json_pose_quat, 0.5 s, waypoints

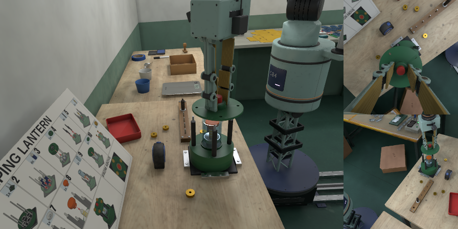R 758 482 236, 1 1 -100, -90 -43 -1, 41. Base. Camera 1049 998 525, -26 -83 -49, -94 33 -6
{"arm": {"position": [0.758, 0.482, 0.236], "rotation": [0.008, -0.845, 0.534, 0.000], "gripper": 0.041}, "base": [0.000, 0.000, 0.000]}

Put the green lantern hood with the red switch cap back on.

{"arm": {"position": [0.754, 0.448, 0.203], "rotation": [0.000, -0.845, 0.534, -0.001], "gripper": 0.032}}
